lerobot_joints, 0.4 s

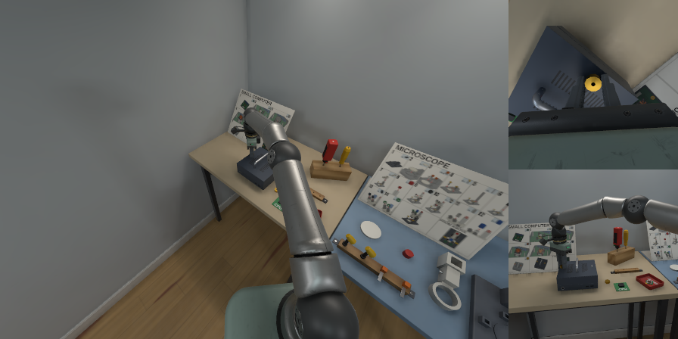R joints -1 71 23 36 -22 76 -73, 761 97 94, 0 0 -100, 100 -5 0, 25. Torso joints 588. Head -5 46. Camera 13 143 740, 69 -6 -72, -8 -100 0
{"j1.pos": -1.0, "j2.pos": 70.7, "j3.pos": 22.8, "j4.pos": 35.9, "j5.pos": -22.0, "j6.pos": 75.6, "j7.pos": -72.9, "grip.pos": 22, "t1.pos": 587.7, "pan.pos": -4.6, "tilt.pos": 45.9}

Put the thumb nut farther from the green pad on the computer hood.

{"j1.pos": -2.6, "j2.pos": 70.8, "j3.pos": 17.2, "j4.pos": 34.7, "j5.pos": -16.6, "j6.pos": 76.1, "j7.pos": -20.4, "grip.pos": 0, "t1.pos": 588.0, "pan.pos": -4.7, "tilt.pos": 45.9}
